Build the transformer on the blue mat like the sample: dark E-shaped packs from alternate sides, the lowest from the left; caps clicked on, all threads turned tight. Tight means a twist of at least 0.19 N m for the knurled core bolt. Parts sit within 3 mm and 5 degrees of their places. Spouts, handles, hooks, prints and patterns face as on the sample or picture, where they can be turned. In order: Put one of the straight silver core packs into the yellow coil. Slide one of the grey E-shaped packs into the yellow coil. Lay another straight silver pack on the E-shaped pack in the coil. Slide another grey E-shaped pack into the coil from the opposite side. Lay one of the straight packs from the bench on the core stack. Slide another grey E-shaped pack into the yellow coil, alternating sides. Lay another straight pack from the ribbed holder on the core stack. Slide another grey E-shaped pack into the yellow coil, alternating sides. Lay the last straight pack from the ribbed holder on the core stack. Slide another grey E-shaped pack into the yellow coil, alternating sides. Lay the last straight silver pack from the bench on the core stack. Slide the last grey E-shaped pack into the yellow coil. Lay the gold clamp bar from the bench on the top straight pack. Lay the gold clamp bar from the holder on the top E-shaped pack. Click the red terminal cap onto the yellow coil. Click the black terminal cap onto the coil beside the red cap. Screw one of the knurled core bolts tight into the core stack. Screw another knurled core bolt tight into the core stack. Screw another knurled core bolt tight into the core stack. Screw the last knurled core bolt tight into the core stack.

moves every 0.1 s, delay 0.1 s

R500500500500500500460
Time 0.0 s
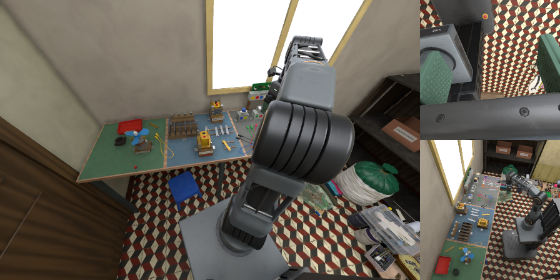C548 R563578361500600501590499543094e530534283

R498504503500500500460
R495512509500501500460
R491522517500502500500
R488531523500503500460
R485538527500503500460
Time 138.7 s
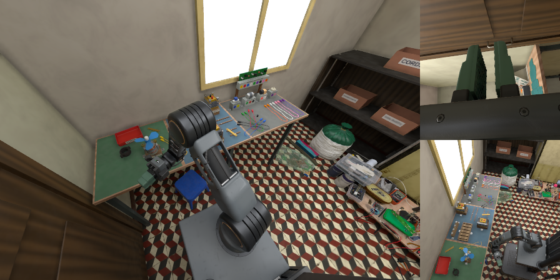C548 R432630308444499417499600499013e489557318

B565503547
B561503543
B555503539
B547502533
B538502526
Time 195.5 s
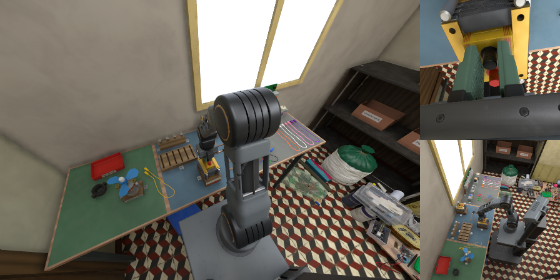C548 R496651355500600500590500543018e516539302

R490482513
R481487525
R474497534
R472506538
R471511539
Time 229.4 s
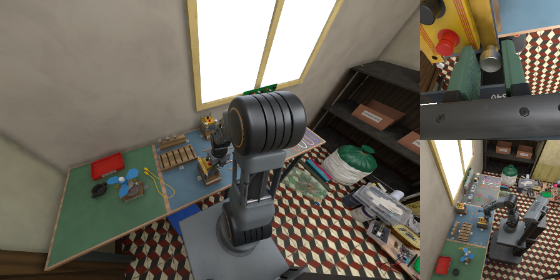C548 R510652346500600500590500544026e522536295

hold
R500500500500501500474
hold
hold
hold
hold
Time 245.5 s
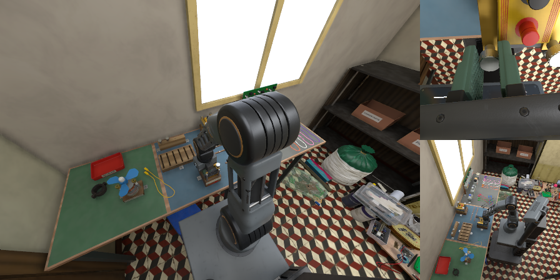C548 R494651338501600499590500544020e518535291

R500501500500561499500
R500501500500561499500
R500501500500562499500
R500501500500562499500
R500501500500561499500
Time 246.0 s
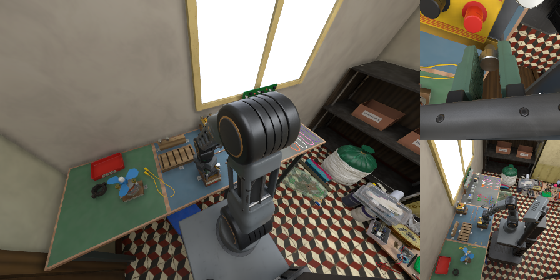C548 R494651338500600499579500439020e518535292

R500501500500561499500
R500501500500562499500
R500501500500562499500
R500501500500561499500
R500501500500561499500
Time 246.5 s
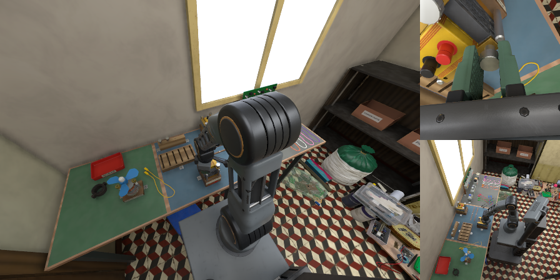C548 R494651338499600500480500402020e518535291

R500501500500558499500
R500501500500537499500
R500501500500514500500
hold
hold
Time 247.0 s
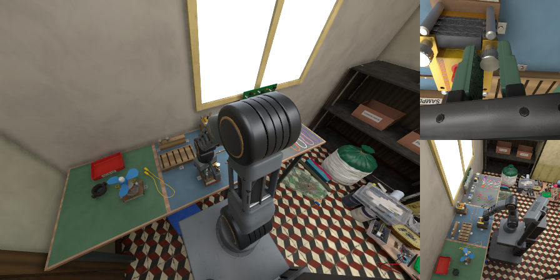C548 R494651338499600500424499435020e518535291

R500501500500499500510
R500501500500494500506
R500501500500474500500
R500501500500453500500
R500501500500442500500
R500500500499439501500
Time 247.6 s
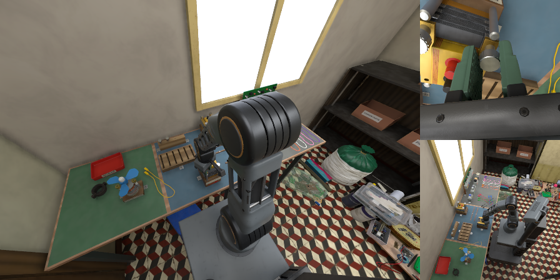C548 R494652338500600500462500408026e518535291

R500500500499439501500
R500500500500439501500
R500500500500439501500
R500499500500440501500
R500500501500440500500
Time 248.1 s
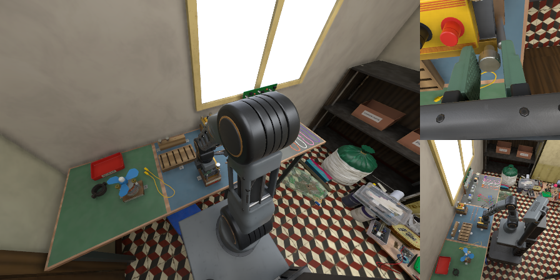C548 R494652338500600499566499425026e518535292

R500500500500439500500
R500500500500439501500
R500500500500440501500
R500500500500440500500
R500500500500439500500
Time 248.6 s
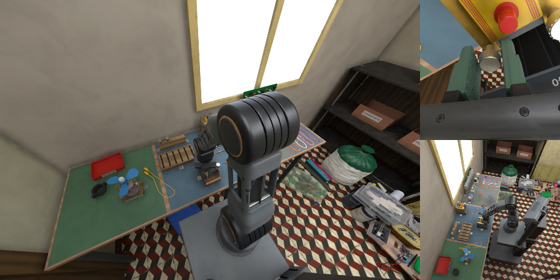C548 R494652338500600499599500515026e518535292

R500500500499439501500
R500500500499440501500
R500500500500440501500
R500500500500439501500
R500500500500439500500
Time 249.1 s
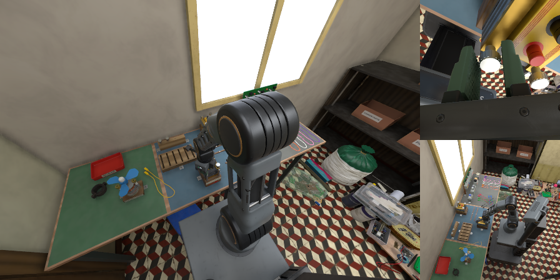C548 R494652338500600499530500595026e518535292

R500500501500439500500
R500500500500439501500
R500500500500440501500
R500500500500440501500
R500500500500439501500
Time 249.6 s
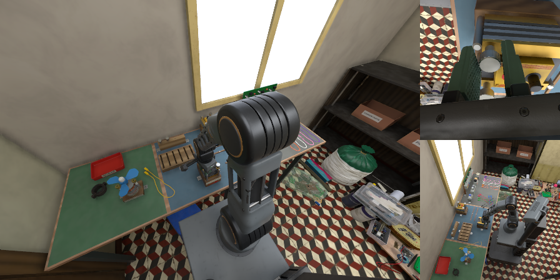C548 R494652338500600500427500569026e518535291

R500500500500439501500
R500500500500444500500
R500500500500464500500
hold
hold
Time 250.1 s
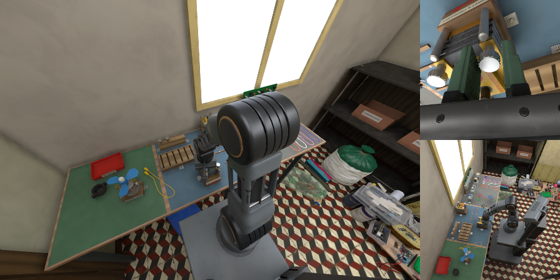C548 R494652338500600500402500479026e518535291

hold
R500500500500501500492
R500500500500506500500
R500500500500526500500
R500500500500547500500
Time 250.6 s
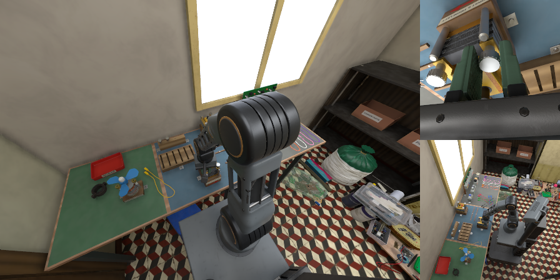C548 R494652338500600500401500485021e518535291

R500500500500558499500
R500500500500561499500
R500500500500561499500
R500500500500561499500
R500500500500561499500
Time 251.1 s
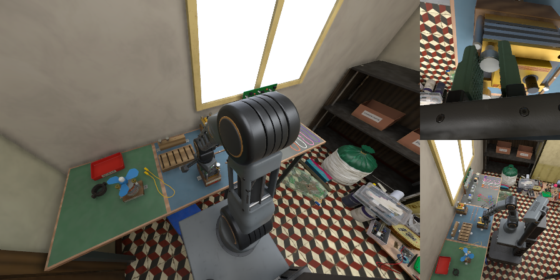C548 R494652338500600500439500579020e518535291

R500500500500560499500
R500500500500560499500
R500500500500561499500
R500500500500561499500
R500500500500561499500
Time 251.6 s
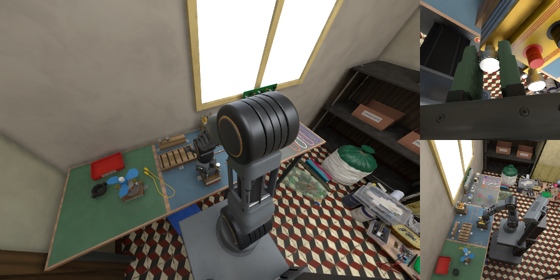C548 R494652338501600500544500590020e518535292

R500500500500561499500
R500499500500560499500
R500499500500560499500
R500499500501561499500
R500499500501561499500
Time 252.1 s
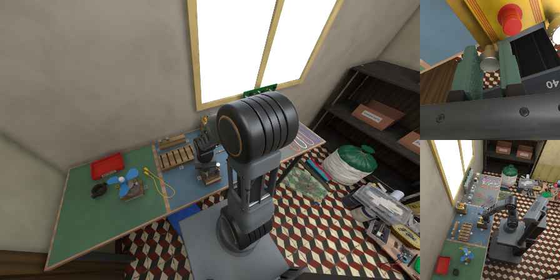C548 R494652338500600499600500500020e518535292

R500499500500561499500
R500499500500561500500
R500499500500560499500
R500499500500560499500
R500499500500561499500
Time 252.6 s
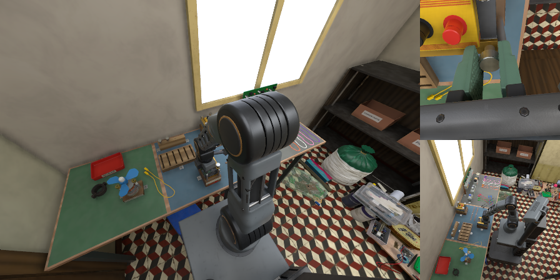C548 R494652338500600499544499410020e518535292

R500499500500561499500
R500499500500560499500
R500499500500560499500
R500499500500557499500
R500499500500536499500
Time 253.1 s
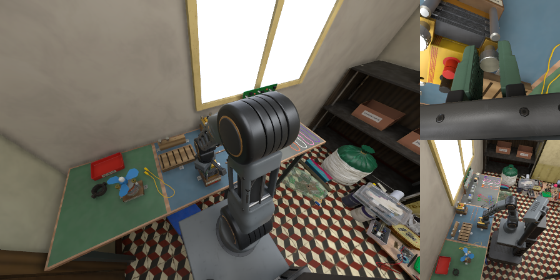C548 R494652338499600499440499420020e518535292

R500499500500514500500
hold
hold
R500499500500498500506
R500499500500493500500
